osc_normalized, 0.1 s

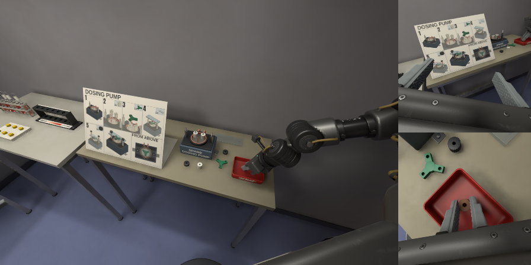R 452 -313 891, 42 20 -88, 44 -90 0, 20. L 446 468 1083, 63 -76 -15, -76 -56 -34, 110. Head -14 44. Camera 129 -19 1467, 70 -17 -70, -24 -97 0

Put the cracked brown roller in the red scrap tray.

[0.001, 0.002, 0.000, 0.000, -0.003, 0.000, 0.41, 0.000, 0.000, 0.000, 0.000, 0.000, 0.000, -1.00, 0.000, 0.000]
